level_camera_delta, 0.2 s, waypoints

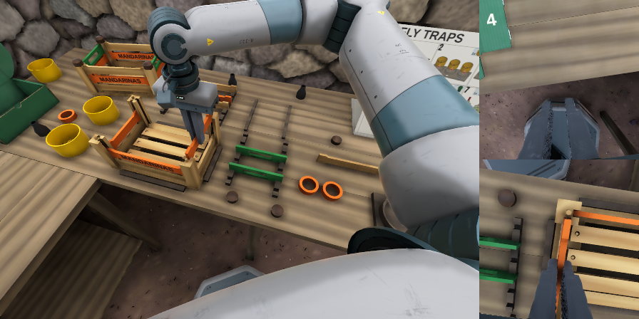R -112 422 373, 1 100 0, -96 1 28, 7. L -517 340 99, 0 100 0, 28 0 96, 18. Base. Head -18 54. Camera 558, 0 81 58, 100 0 0

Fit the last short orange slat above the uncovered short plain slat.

R500501499500500501493 L500500500500500500500 B500500500
